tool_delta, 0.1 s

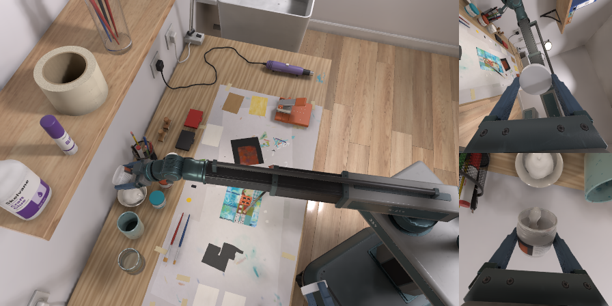R -361 1069 490, -83 55 11, -14 0 -99, 66. L 229 937 112, -26 0 97, 25 -97 7, 65. Camera 1252, 1 88 48, 100 -1 0

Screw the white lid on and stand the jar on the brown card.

R525502508500515500490 L500500500500500500490
